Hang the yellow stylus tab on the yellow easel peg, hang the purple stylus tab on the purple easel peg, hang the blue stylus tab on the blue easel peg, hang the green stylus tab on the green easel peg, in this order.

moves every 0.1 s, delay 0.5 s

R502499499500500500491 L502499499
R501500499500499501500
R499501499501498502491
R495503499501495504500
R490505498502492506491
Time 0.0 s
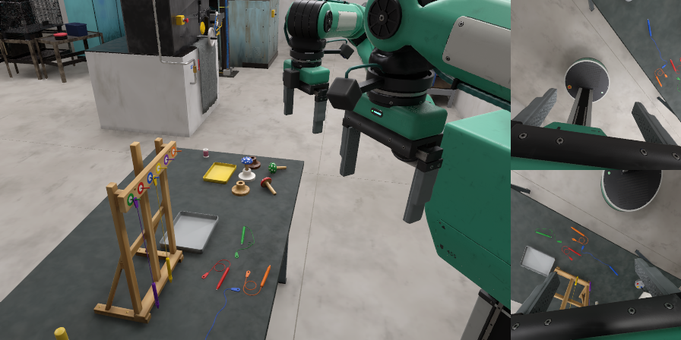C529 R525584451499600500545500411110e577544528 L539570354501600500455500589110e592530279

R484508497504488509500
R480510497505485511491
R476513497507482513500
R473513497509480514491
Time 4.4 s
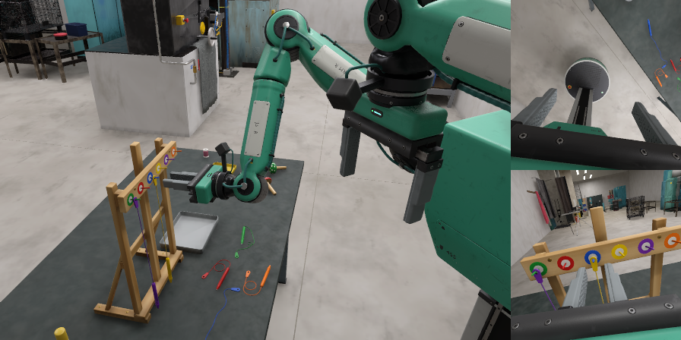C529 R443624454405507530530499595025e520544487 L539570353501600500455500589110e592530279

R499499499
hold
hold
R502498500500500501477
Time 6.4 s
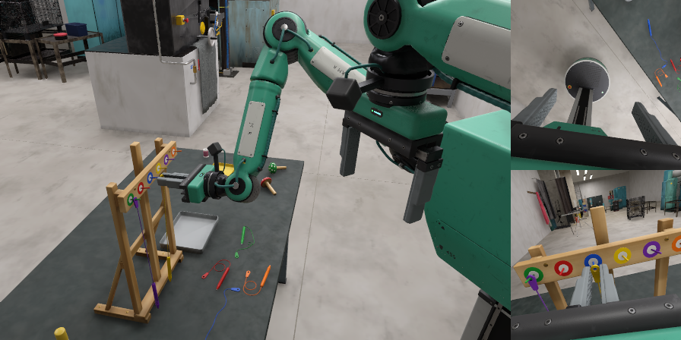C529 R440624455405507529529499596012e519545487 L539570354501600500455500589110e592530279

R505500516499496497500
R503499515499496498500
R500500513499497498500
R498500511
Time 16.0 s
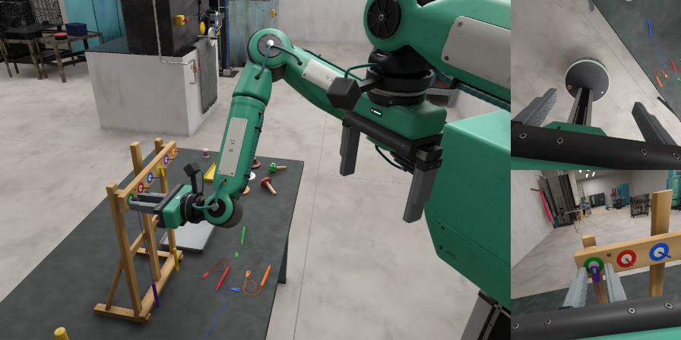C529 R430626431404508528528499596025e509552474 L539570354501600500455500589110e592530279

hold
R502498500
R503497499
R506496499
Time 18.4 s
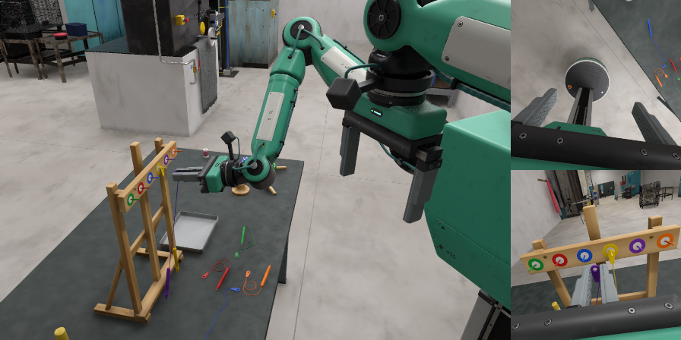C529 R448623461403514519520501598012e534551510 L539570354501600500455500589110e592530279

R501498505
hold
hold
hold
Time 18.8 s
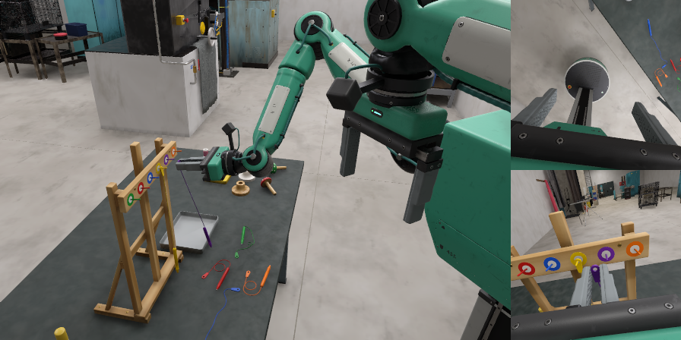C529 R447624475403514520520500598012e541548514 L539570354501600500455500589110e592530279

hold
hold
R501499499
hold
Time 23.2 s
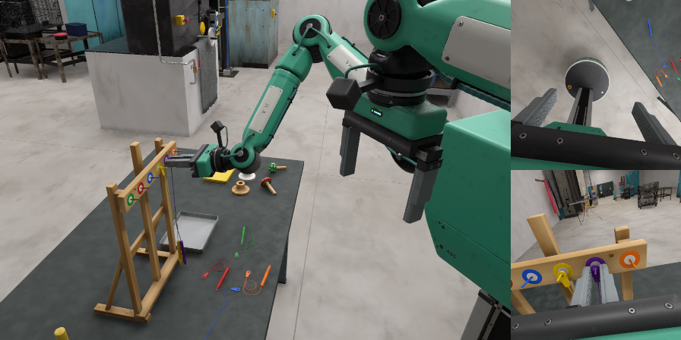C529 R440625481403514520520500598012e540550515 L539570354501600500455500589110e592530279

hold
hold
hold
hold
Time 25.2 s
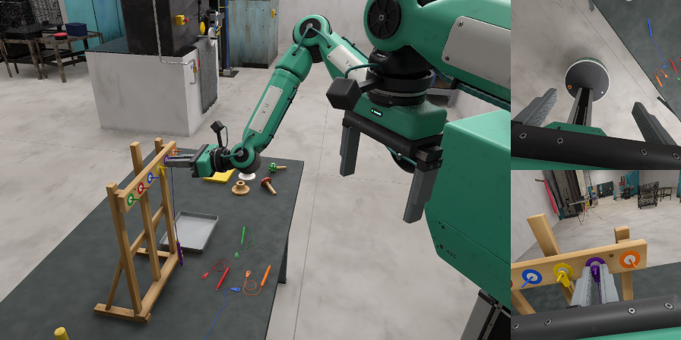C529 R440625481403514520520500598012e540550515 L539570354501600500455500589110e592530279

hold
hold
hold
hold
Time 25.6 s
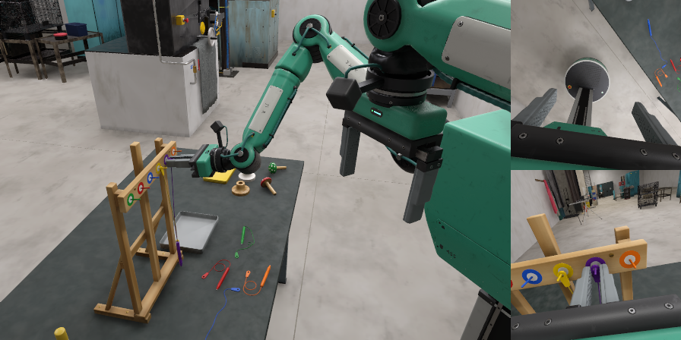C529 R440625481403514520520500598012e540550515 L539570354501600500455500589110e592530279

hold
hold
hold
hold
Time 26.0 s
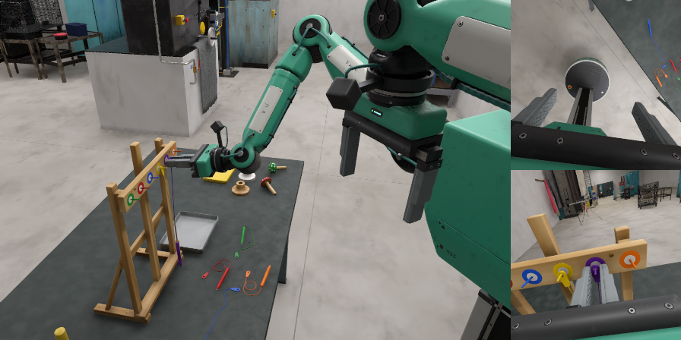C529 R440625481403514520520500598012e540550515 L539570354501600500455500589110e592530279

hold
hold
hold
hold
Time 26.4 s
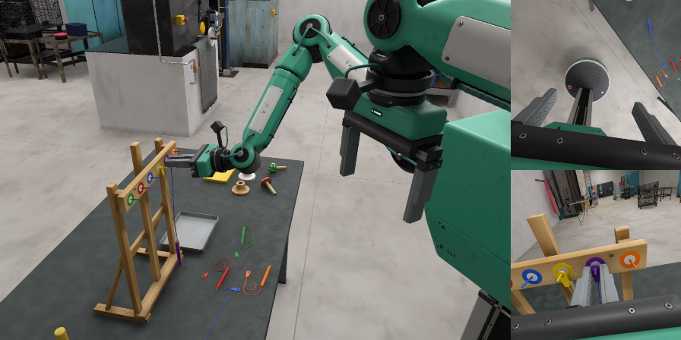C529 R440625481403514520520500598012e540550515 L539570354501600500455500589110e592530279

hold
hold
hold
hold
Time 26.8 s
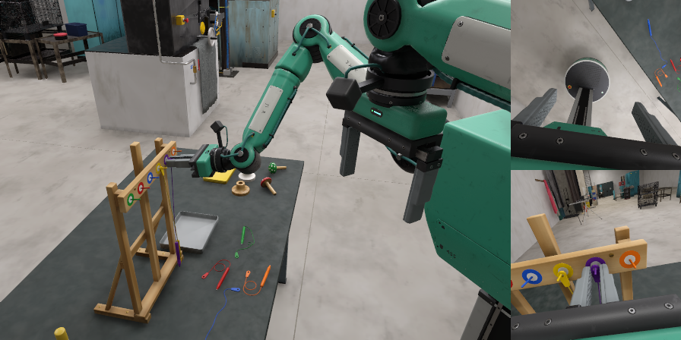C529 R440625481403514520520500598012e540550515 L539570354501600500455500589110e592530279

hold
hold
hold
hold
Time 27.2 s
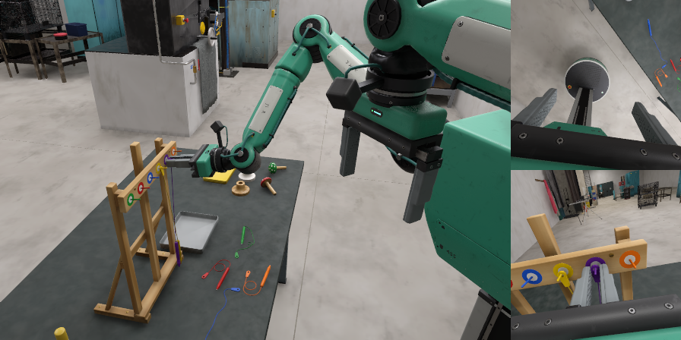C529 R440625481403514520520500598012e540550515 L539570354501600500455500589110e592530279

hold
hold
hold
hold
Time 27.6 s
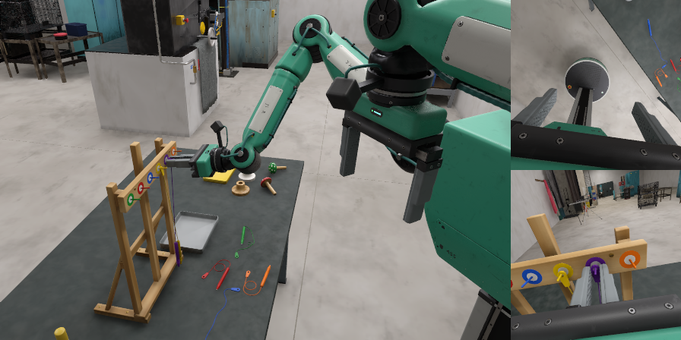C529 R440625481403514520520500598012e540550515 L539570354501600500455500589110e592530279

hold
hold
hold
hold
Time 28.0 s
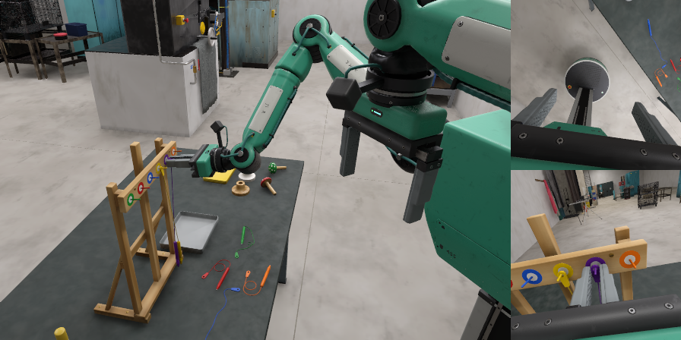C529 R440625481403514520520500598012e540550515 L539570354501600500455500589110e592530279

hold
hold
hold
hold
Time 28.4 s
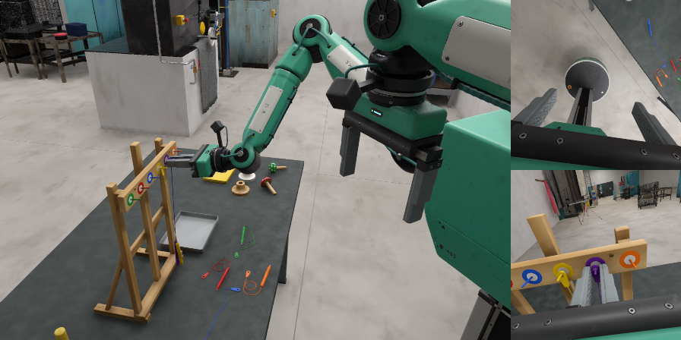C529 R440625481403514520520500598012e540550515 L539570354501600500455500589110e592530279

hold
hold
hold
hold
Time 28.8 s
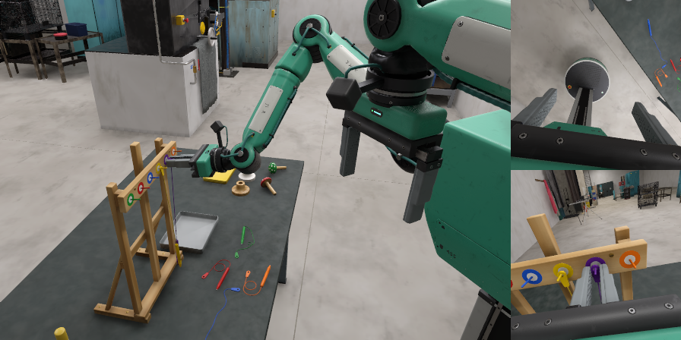C529 R440625481403514520520500598012e540550515 L539570354501600500455500589110e592530279

hold
hold
hold
hold
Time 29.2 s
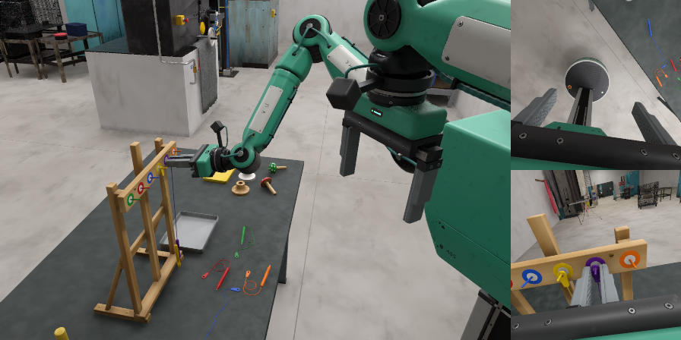C529 R440625481403514520520500598012e540550515 L539570354501600500455500589110e592530279

hold
hold
hold
hold
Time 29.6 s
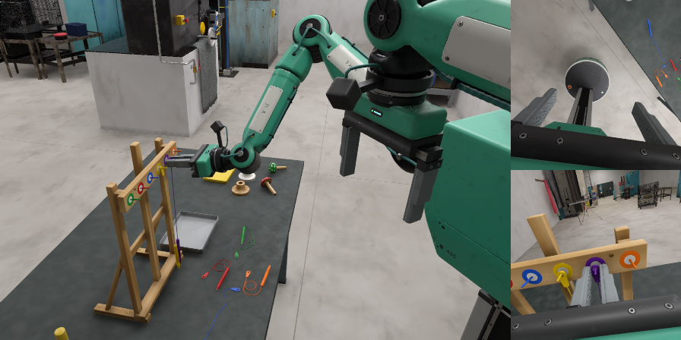C529 R440625481403514520520500598012e540550515 L539570354501600500455500589110e592530279

hold
hold
hold
hold
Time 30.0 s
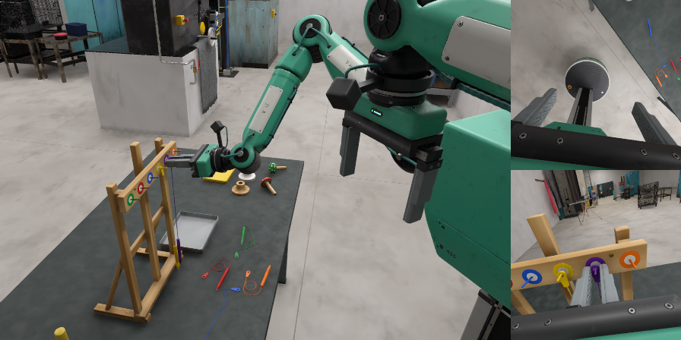C529 R440625481403514520520500598012e540550515 L539570354501600500455500589110e592530279

hold
hold
hold
hold
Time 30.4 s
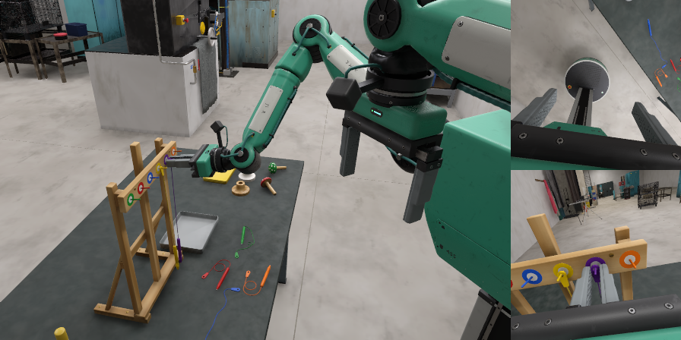C529 R440625481403514520520500598012e540550515 L539570354501600500455500589110e592530279

hold
hold
hold
hold
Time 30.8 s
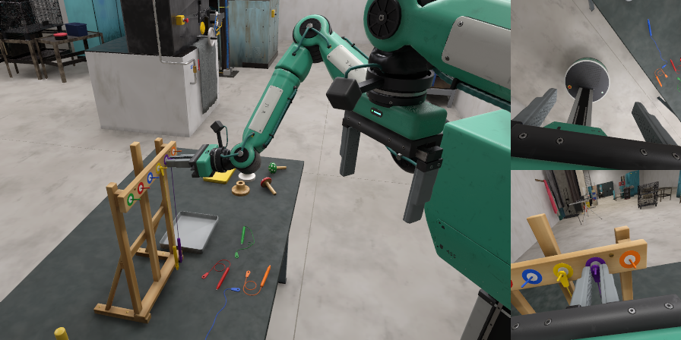C529 R440625481403514520520500598012e540550515 L539570354501600500455500589110e592530279

hold
hold
hold
hold
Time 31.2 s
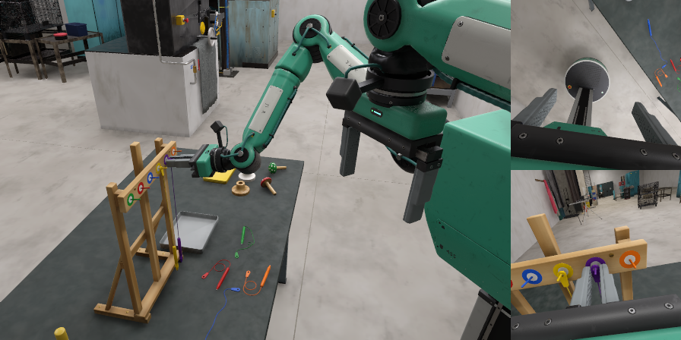C529 R440625481403514520520500598012e540550515 L539570354501600500455500589110e592530279

hold
hold
hold
hold
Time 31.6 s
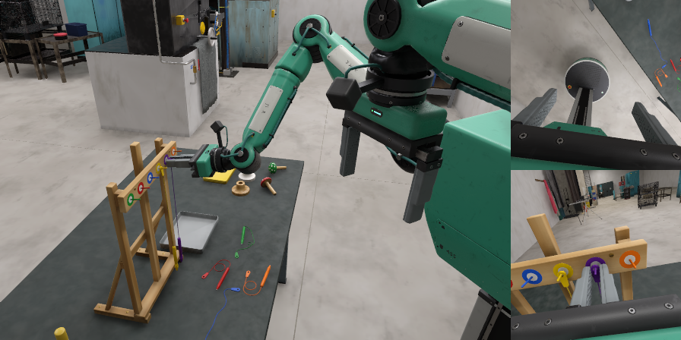C529 R440625481403514520520500598012e540550515 L539570354501600500455500589110e592530279

hold
hold
hold
hold
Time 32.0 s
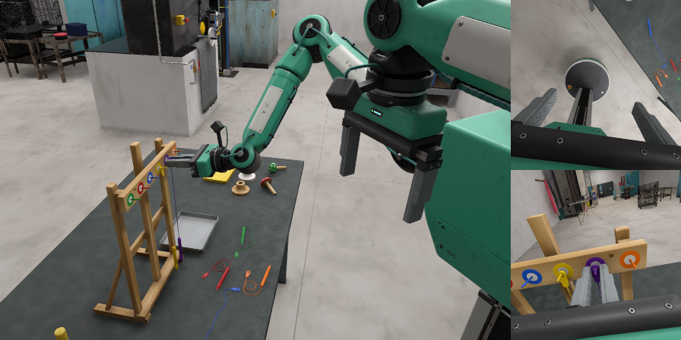C529 R440625481403514520520500598012e540550515 L539570354501600500455500589110e592530279

hold
R502499499500500501516
hold
R502499500500500500500
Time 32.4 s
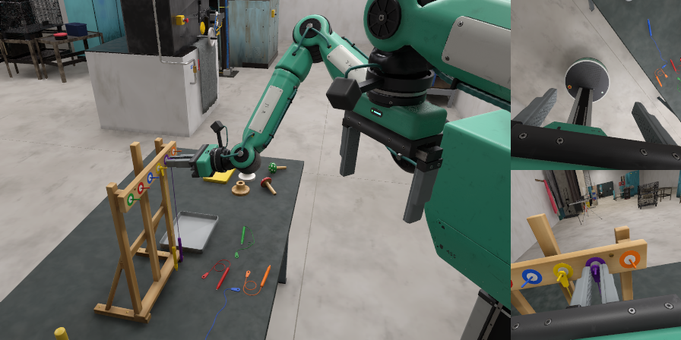C529 R440625481403514520520500598012e540550515 L539570354501600500455500589110e592530279

R504498499
R507497498
R512496497
R518495497
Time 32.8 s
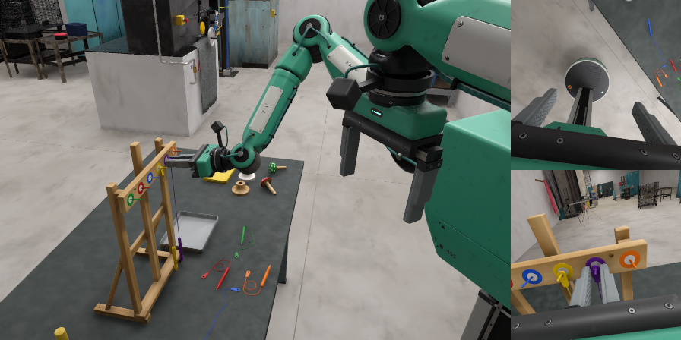C529 R440625481403514520520500598024e540551515 L539570354501600500455500589110e592530279

R519497496499500500500
R515500496496501499500
R510505496492501498500
R508510496488502497500e501509505
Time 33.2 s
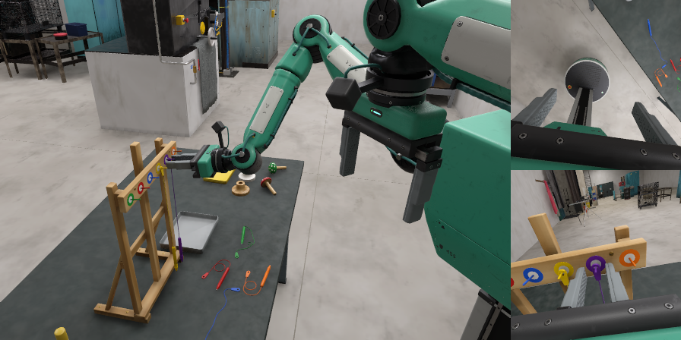C529 R441625481403514520520500598028e541550515 L539570354501600500455500589110e592530279

R508517496483504496500e501515509
R509521495478505495500e503520513
R511525494473507494500e505524515
R513528494471509493500
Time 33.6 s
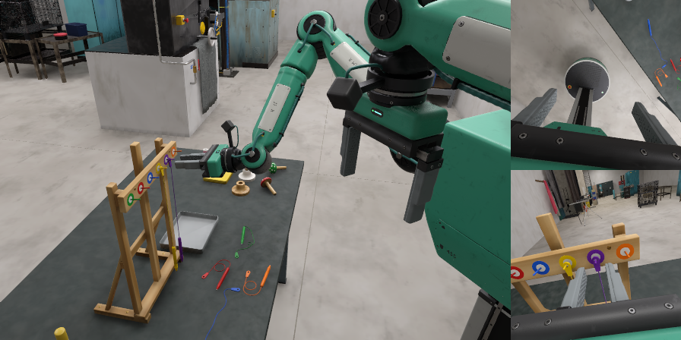C529 R447625479403515520521503598028e543548515 L539570354501600500455500589110e592530279

R514530493470510492500
R514530492471512492500
R513529492472513492500
R513529493472514492500
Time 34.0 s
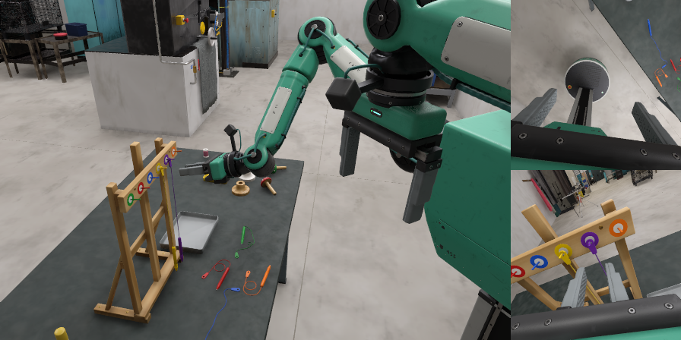C529 R450632478405526520526524593028e544553519 L539570354501600500455500589110e592530279

R514529493473516492500
R515530493474518491500
R514530493475518491500
R514529493475519491500
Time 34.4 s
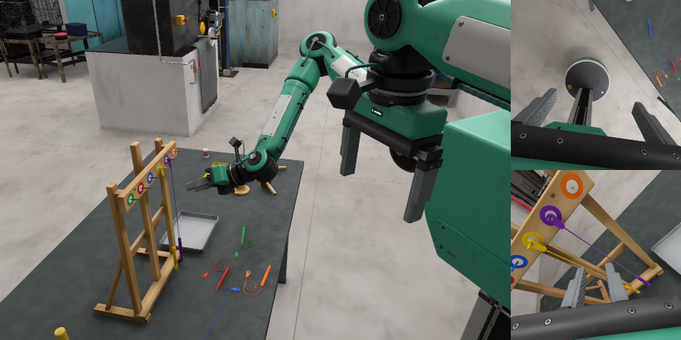C529 R455645475412544519544557570028e547564525 L539570354501600500455500589110e592530279

R514529493476521491500
R515528493478522491500
R515529493479523490500
R514528493480523490500
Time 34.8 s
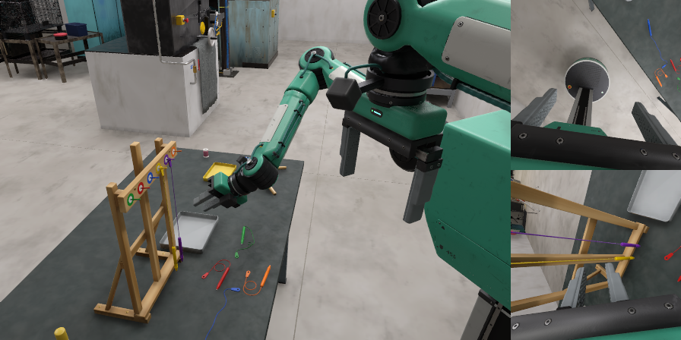C529 R460658473423562517563571530028e547575528 L539570354501600500455500589110e592530279

R514528493481524490500
R515528493483525490500
R515528493484526489500
R515528493485527489500
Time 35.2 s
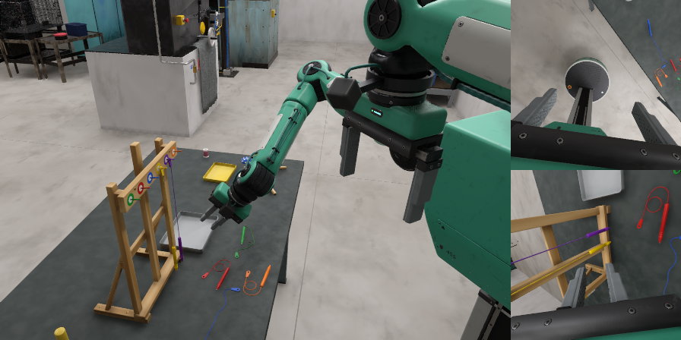C529 R466671470436576513574565483028e547585530 L539570354501600500455500589110e592530279

R515527493487527489500
R515527493488528488500
R515527493489528488500
R515527493490528488500
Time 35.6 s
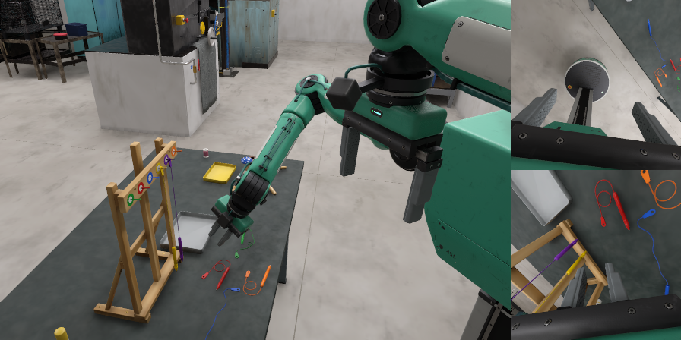C529 R471684467453588510568544441028e546595530 L539570354501600500455500589110e592530279

R514526493492527488500
R513523494494526489500
R511519494496522491500
R509515495498517492500
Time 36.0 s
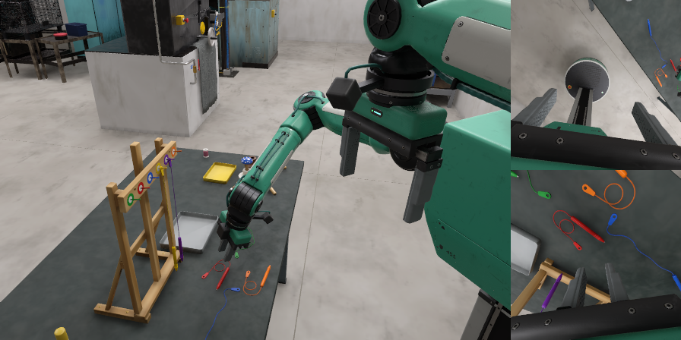C529 R477697464472596506543519411028e545608528 L539570354501600500455500589110e592530279

R507510497499512494500
R505506498499508497500
R503503499499504498500
hold
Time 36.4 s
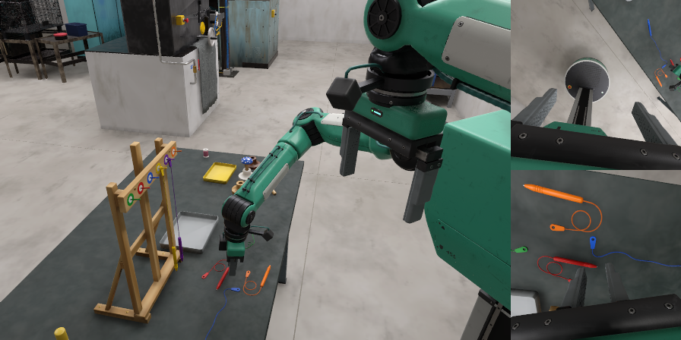C529 R483709462490600502505502400028e546620525 L539570354501600500455500589110e592530279

hold
hold
hold
hold
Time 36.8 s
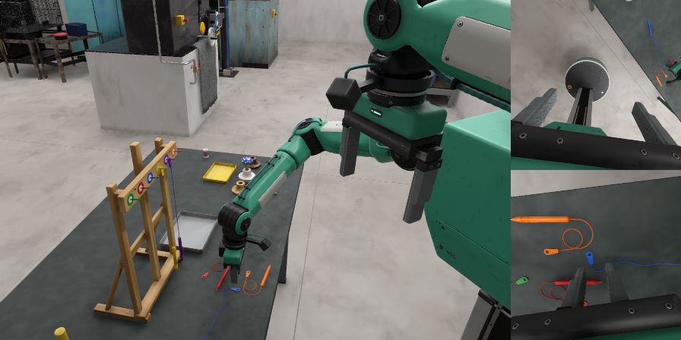C529 R485714460499600500485500401028e546626523 L539570354501600500455500589110e592530279

hold
hold
hold
hold
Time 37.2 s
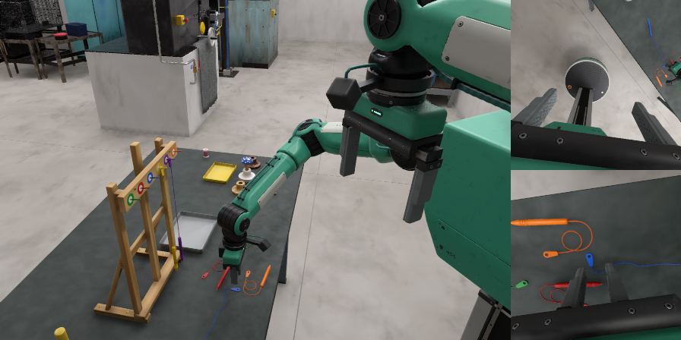C529 R485715460500600500484500401028e546626523 L539570354501600500455500589110e592530279

hold
hold
hold
hold
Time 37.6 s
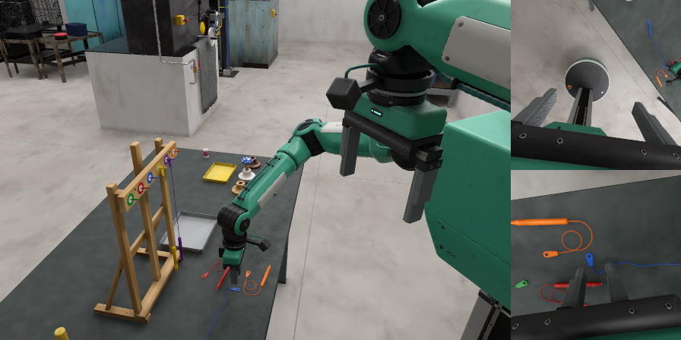C529 R485715460500600500484500401028e546626523 L539570354501600500455500589110e592530279

R501502501501500501497
R501508503501500501496
R501516505500499500500
R501522507
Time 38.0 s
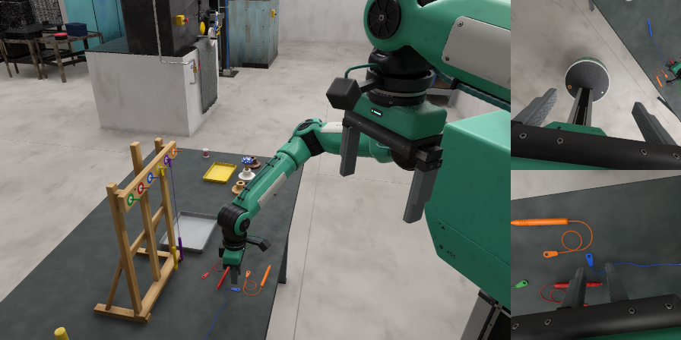C529 R485715460500600500484500401028e546626523 L539570354501600500455500589110e592530279

R501524506
R501522503
R501516501
R501511500
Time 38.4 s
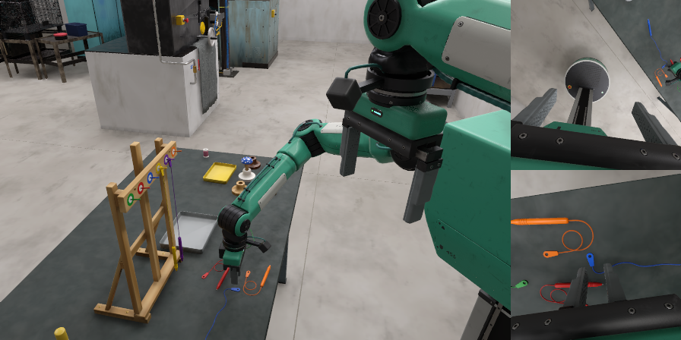C529 R485716461500600501484500401024e546627523 L539570354501600500455500589110e592530279

R501506500
R501502500
R501500500
R501499500500500501476
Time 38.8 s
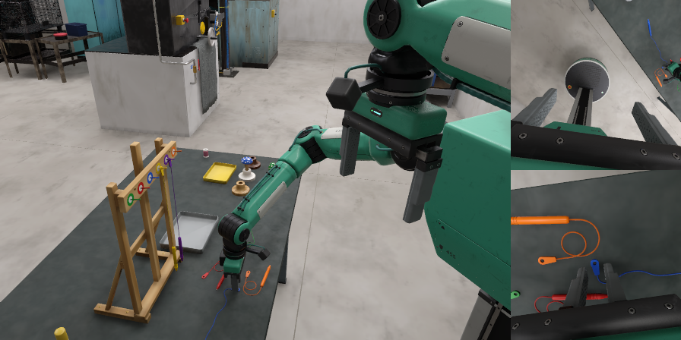C529 R485726464500600500485500401024e547632521 L539570354501600500455500589110e592530279

hold
R501499500500500500500
hold
R501499499
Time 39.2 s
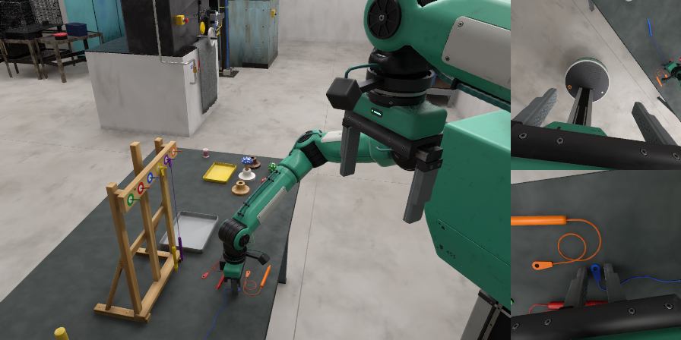C529 R485730464500600500485500401024e547635520 L539570354501600500455500589110e592530279

hold
hold
hold
R501496499
